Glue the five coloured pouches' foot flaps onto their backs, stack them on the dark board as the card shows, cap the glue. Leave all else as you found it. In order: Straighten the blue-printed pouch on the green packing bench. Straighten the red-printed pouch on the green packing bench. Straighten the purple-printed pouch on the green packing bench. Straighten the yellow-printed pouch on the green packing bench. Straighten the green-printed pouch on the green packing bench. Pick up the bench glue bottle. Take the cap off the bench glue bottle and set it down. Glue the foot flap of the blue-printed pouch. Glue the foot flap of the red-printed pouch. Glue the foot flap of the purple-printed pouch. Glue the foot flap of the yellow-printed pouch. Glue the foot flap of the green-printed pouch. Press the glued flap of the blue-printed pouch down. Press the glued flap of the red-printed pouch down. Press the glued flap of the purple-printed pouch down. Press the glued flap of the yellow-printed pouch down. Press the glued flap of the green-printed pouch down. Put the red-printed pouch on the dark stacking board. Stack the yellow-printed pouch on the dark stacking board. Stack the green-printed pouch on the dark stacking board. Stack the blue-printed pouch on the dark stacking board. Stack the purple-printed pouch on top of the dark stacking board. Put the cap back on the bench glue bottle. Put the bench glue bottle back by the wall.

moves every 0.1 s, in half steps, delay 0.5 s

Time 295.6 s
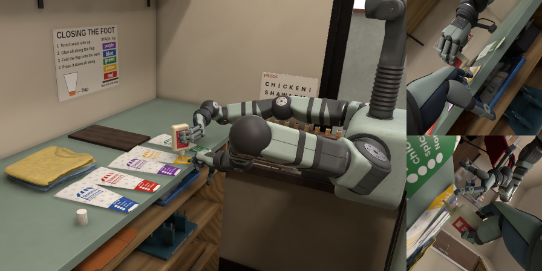C520 R486610541417524449552498415023t512518605i517554606m504553605r489553603e576592582 L504635529463587533565550442061t512510603i513411604m505463563r491466555e531567437

L505500509i501500500e495508512
L503510506i500499500
L502512502
L502508500
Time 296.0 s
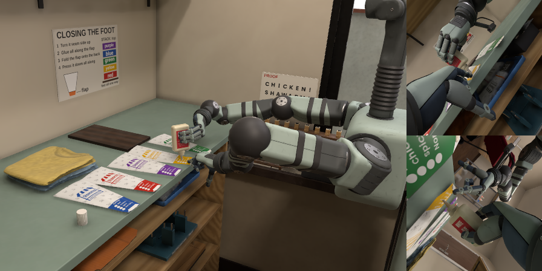C520 R486610541417524449552498415023t512518605i517554606m504553605r489553603e576592582 L504635529463587533565550442061t512510603i512410603m505463563r491466555e531568437

hold
L500496500
L500486500
L504478498i500503501
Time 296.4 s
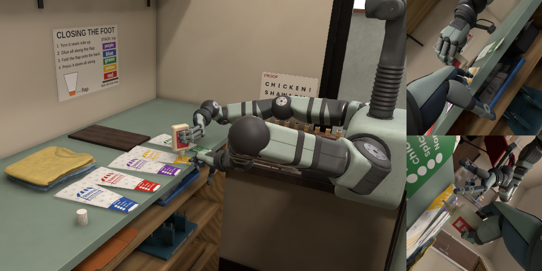C520 R486610541417524449552498415023t512518605i517554606m504553605r489553603e576592582 L504635530463587533565550442061t512510603i513411604m505463563r491466555e530568438

R506496499 L514476499i500501500
R506482499 L536478501
R504468500 L554480505
R504470500 L540486504i500499500
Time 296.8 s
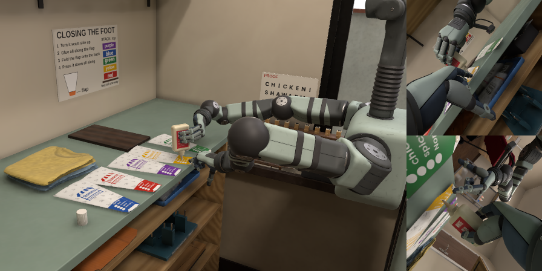C520 R486610541417524449552498415023t512518605i517554606m504553605r489553603e576592582 L504636530463587534565550442061t512510603i513410603m505463563r491466555e530568438

L516494501
hold
L502500500
hold
